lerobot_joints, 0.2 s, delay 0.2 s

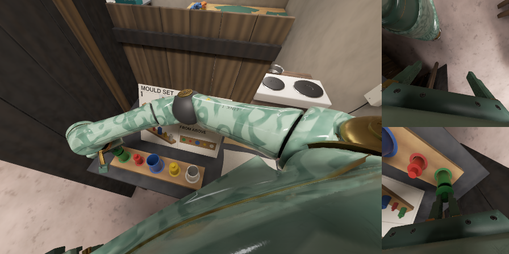R joints 74 -14 -95 65 79 -92 107, 471 143 130, 34 4 -94, -9 100 0, 14. L joints -31 6 19 141 145 136 121, 171 327 65, 0 0 -100, 1 100 0, 110. Torso joints 381. Base. Head -28 55. Camera 115 -33 627, 50 -26 -82, -46 -89 0
{"right_j1.pos": 74.4, "right_j2.pos": -13.6, "right_j3.pos": -94.8, "right_j4.pos": 65.4, "right_j5.pos": 79.1, "right_j6.pos": -92.5, "right_j7.pos": 107.1, "right_grip.pos": 13, "left_j1.pos": -31.2, "left_j2.pos": 6.0, "left_j3.pos": 19.0, "left_j4.pos": 141.2, "left_j5.pos": 145.4, "left_j6.pos": 136.4, "left_j7.pos": 121.0, "left_grip.pos": 100, "t1.pos": 381.4, "forward.pos": 0.0, "left.pos": 0.0, "turn_left.pos": 0.0, "pan.pos": -27.7, "tilt.pos": 55.3}

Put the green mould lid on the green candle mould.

{"right_j1.pos": 73.3, "right_j2.pos": -14.1, "right_j3.pos": -95.1, "right_j4.pos": 63.6, "right_j5.pos": 77.4, "right_j6.pos": -90.4, "right_j7.pos": 105.8, "right_grip.pos": 0, "left_j1.pos": -31.2, "left_j2.pos": 6.0, "left_j3.pos": 19.0, "left_j4.pos": 141.2, "left_j5.pos": 145.4, "left_j6.pos": 136.4, "left_j7.pos": 121.0, "left_grip.pos": 100, "t1.pos": 381.4, "forward.pos": 0.1, "left.pos": 0.1, "turn_left.pos": 0.0, "pan.pos": -27.7, "tilt.pos": 55.3}
